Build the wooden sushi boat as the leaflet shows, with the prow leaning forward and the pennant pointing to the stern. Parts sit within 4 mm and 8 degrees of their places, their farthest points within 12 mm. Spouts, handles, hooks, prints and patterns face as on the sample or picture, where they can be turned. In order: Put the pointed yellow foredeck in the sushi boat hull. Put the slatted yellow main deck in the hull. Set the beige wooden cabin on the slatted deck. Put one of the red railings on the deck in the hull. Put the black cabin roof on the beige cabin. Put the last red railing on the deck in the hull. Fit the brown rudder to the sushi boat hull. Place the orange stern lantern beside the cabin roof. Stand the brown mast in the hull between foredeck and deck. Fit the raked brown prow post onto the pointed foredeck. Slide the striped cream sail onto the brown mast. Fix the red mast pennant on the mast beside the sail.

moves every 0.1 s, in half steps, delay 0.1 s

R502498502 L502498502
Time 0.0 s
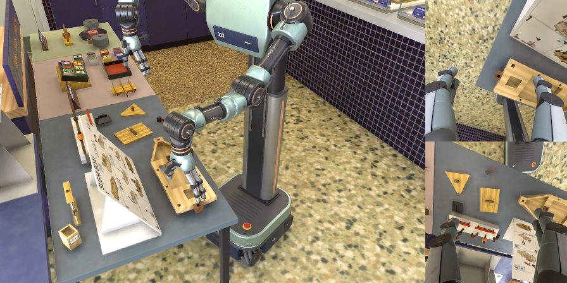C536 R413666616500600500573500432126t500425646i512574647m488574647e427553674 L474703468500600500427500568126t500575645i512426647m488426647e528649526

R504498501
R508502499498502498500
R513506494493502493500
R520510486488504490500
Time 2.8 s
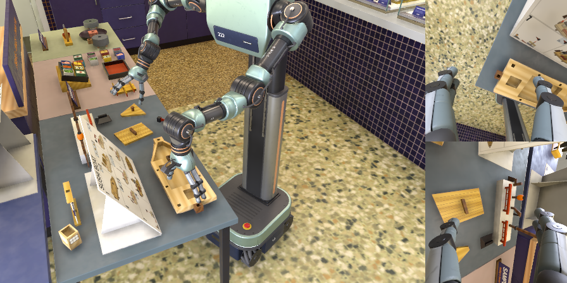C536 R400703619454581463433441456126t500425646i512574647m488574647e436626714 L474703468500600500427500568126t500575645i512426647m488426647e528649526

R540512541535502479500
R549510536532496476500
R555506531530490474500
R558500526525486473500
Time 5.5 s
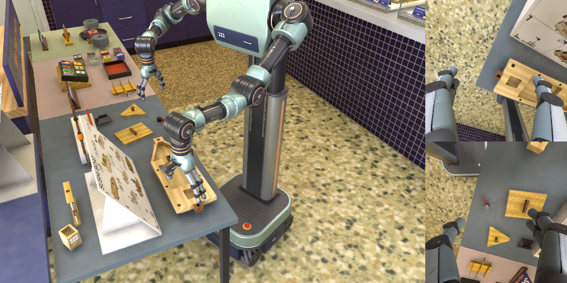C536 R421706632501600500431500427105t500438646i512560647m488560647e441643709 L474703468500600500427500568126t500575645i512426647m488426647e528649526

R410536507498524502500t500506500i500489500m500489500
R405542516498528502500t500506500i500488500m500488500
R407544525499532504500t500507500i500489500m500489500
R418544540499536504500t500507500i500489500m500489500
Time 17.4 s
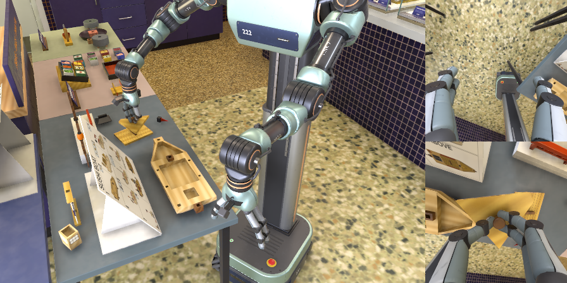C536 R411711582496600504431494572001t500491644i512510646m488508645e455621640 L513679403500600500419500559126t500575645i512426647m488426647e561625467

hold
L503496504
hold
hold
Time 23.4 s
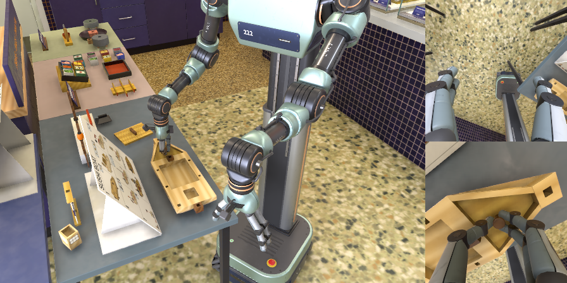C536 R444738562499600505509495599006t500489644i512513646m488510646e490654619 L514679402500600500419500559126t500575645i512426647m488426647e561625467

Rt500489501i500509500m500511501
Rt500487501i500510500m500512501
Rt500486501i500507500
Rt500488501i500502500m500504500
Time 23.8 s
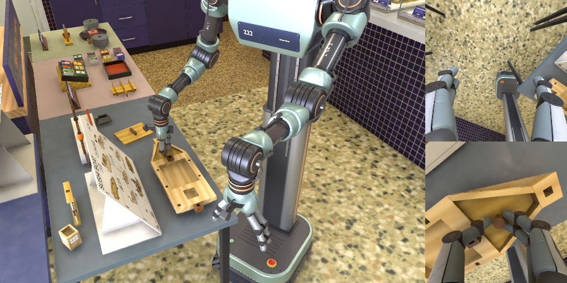C536 R444738562499600505509495599025t500480644i512522646m488521647e490654619 L514679402500600500419500559126t500575645i512426647m488426647e561625467

Rt500490502
Rm500499500
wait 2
R502492502t500496502
R502482502t500497502
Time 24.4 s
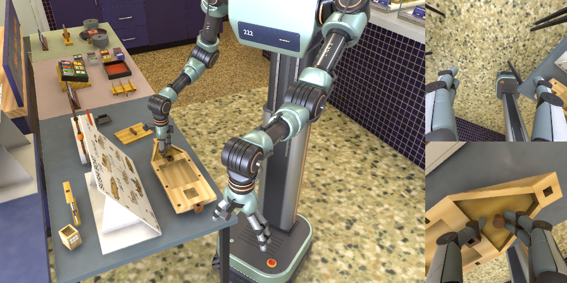C536 R444738562499600505509495599031t500474645i512522646m488522647e490654619 L514679402500600500419500559126t500575645i512426647m488426647e561625467

R500468500t500502501
R500458502500502500500t500506499
R501454504500506500500
R493458507500512500500
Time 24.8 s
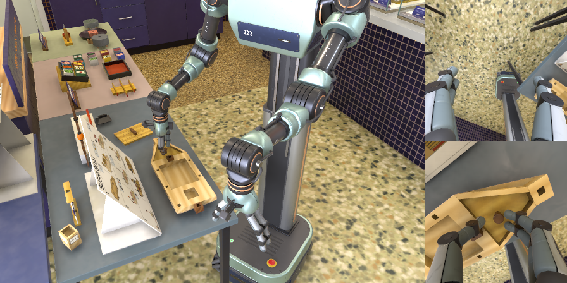C536 R444731562499600505510495599030t500474646i512522646m488522647e488652623 L514679402500600500419500559126t500575645i512426647m488426647e561625467

R474472515500518498500
R454484527500522498500t500497500i500504500m500504500
R432496541500524500500
R416504552500524500500
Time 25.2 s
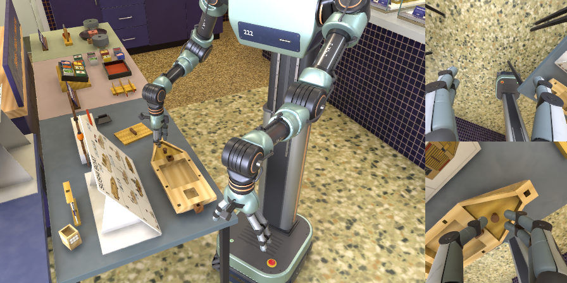C536 R437726566500600505523495597030t500475646i512523646m488523647e478647628 L514679402500600500419500559126t500575645i512426647m488426647e561625467

R409508560498526500500
R412510565498530500500
R418512574500532500500
R426512583500534500500
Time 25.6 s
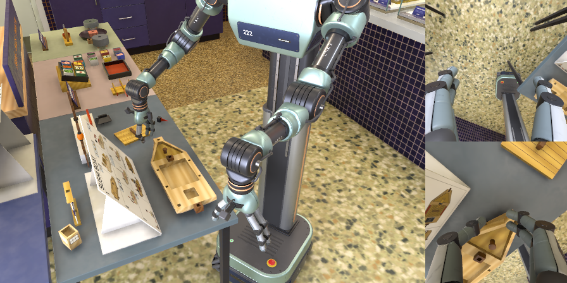C536 R418729578502600504542495591035t500473646i512525646m488526647e465638631 L514679402500600500419500559126t500575645i512426647m488426647e561625467

R438512591498534500500
R447512597498532502500
R454512604500528502500
R462514601500524500500
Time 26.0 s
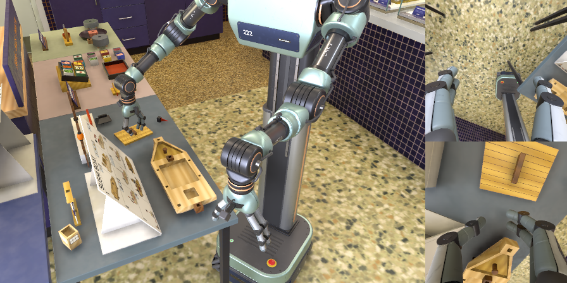C536 R405732597502600503562496578035t500473646i512525646m488526647e460631635 L514679402500600500419500559126t500575645i512426647m488426647e561625467

R469518587500524500500
R476520568500524502500
R488518543500522502500
R498514521500516500500
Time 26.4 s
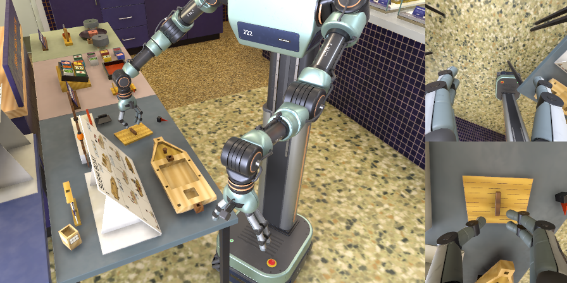C536 R399736614503600502575496566035t500473646i512525646m488526647e458630633 L514679403500600500419500559126t500575645i512426647m488426647e561625467

R501508506500508500500
R502502502
hold
hold
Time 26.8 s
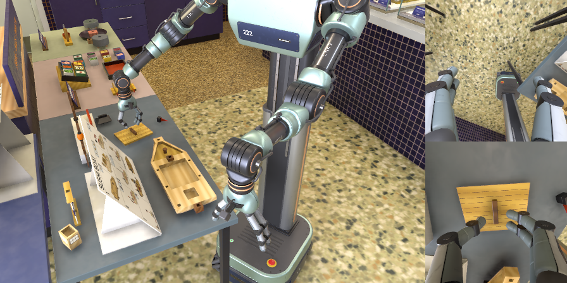C536 R398738616503600502578496562035t500473646i512525646m488526647e458631632 L514679402500600500419500559126t500575645i512426647m488426647e561625467

hold
hold
R504494499
hold
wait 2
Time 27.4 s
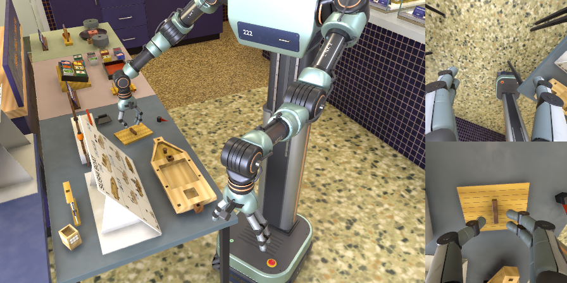C536 R399737616503600502578496562035t500473646i512525646m488526647e458631632 L514679402500600500419500559126t500575645i512426647m488426647e561625467

R502508502500500502500
R500518500
R500530500
R500536500t500503500i500497500m500497500
R504534499t500505498m500496499
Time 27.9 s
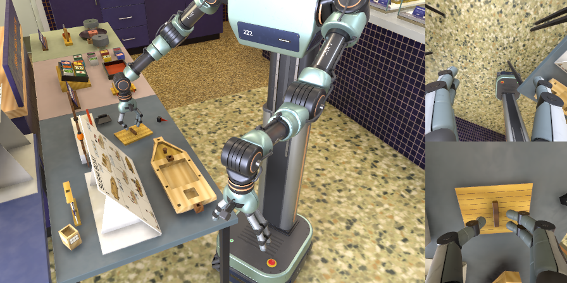C536 R398742616503600502578496562035t500473646i512525646m488526647e458636626 L514679402500600500419500559126t500575645i512426647m488426647e561625467

R504526499t500503500m500497500
Rt500506498i500497499m500496499
R504502501t500510497i500492498m500492498
Rt500502500i500498500m500498500
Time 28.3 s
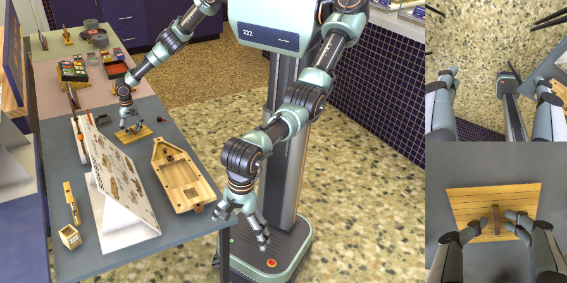C536 R398747616503600502578496562026t500479644i512522646m488522646e458638622 L514679402500600500419500559126t500575645i512426647m488426647e561625467

Rt500500502i500499501m500498501
Rt500500502i500498501m500498501
Rt500502501i500497501m500497501
Rt500504500i500496500m500496500
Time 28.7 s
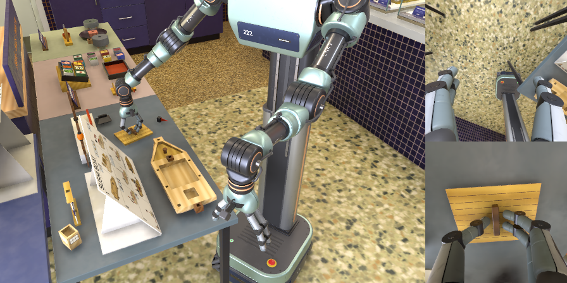C536 R398747616503600502578496562018t500482645i512518646m488517646e458638622 L514679402500600500419500559126t500575645i512426647m488426647e561625467

Rt500504500i500496500m500496500
Rt500504500i500495500m500495500
Rt500504500m500495500
Rt500504500i500495500m500495500
